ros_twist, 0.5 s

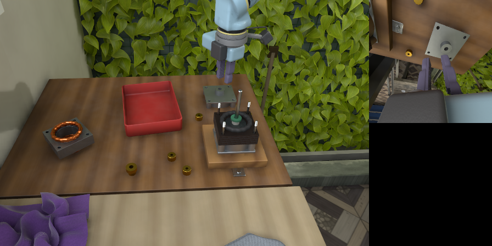R 477 -410 89, 0 1 -100, 52 -85 0, 18. Camera 618 214 463, -5 -77 -63, -100 6 1

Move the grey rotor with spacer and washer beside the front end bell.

twist: {linear: {x: 0.000, y: 0.180, z: 0.125}, angular: {x: 0.00, y: 0.00, z: 0.00}}
gripper: {position: 0.018}
